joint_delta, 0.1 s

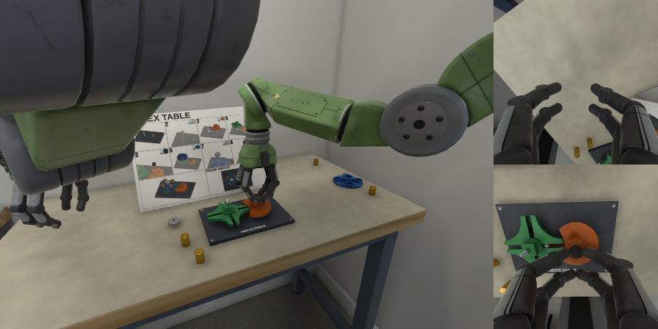R joints -17 -29 58 71 137 124 -104, 408 -98 880, 0 1 -100, -23 -97 -1, 16, tips 18 -15 146, 18 16 146, -18 7 143, -18 -7 143. L joints 15 7 41 55 133 130 -104, 541 322 923, 0 0 -100, 74 -67 0, 43, tips 18 30 146, 18 -30 146, -18 -30 146, -18 30 146. Torso joints 804. Base. Camera -24 217 1183, 78 -51 -37, -56 -83 -3

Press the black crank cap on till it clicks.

R500500499500500499501507t500494500i500506499m500507500r500493500 L500501499500500500500501i500500501m500500501r500500501 B500500500
